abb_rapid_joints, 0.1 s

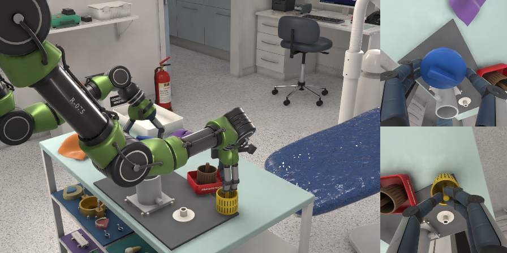R joints -2 24 67 38 -76 108, 638 -140 957, 0 0 -100, -36 -93 0, 0, tips 0 -8 145, 12 8 147, -12 9 146. L joints 1 7 97 26 -74 140, 565 187 1000, 0 0 -100, 78 -62 0, 78, tips 0 48 145, 12 -47 146, -12 -48 147. Torso joints 798. Base. Camera -121 -976 1665, 55 73 -42, 79 -61 -3
T_ROB_R: MoveAbsJ [-1.6,23.8,67.4,37.6,-76.4,108.4], vmax, fine, tool0;
T_ROB_R: g_MoveTo 0.0;
T_ROB_R: Set_thumb [0.0,-8.1,145.3];
T_ROB_R: Set_index [11.5,8.3,146.5];
T_ROB_R: Set_middle [-11.5,8.8,146.4];
T_ROB_L: MoveAbsJ [1.4,7.4,97.4,25.6,-73.5,139.6], vmax, fine, tool0;
T_ROB_L: g_MoveTo 78.1;
T_ROB_L: Set_thumb [0.0,47.8,145.3];
T_ROB_L: Set_index [11.5,-46.9,146.0];
T_ROB_L: Set_middle [-11.5,-48.1,146.8];
Set_torso [798.1];
Set_base [0.0,0.0,0.0];

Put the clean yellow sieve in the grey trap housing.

T_ROB_R: MoveAbsJ [-1.6,23.6,71.4,37.1,-79.3,110.8], vmax, fine, tool0;
T_ROB_R: Set_thumb [0.0,-2.4,143.1];
T_ROB_R: Set_index [11.5,4.2,145.2];
T_ROB_R: Set_middle [-11.5,4.9,144.8];
T_ROB_L: MoveAbsJ [1.4,7.4,97.5,25.6,-73.5,139.6], vmax, fine, tool0;
T_ROB_L: g_MoveTo 63.3;
T_ROB_L: Set_thumb [0.0,29.8,144.3];
T_ROB_L: Set_index [11.5,-32.8,144.7];
T_ROB_L: Set_middle [-11.5,-32.0,146.4];
Set_base [0.1,0.1,0.0];
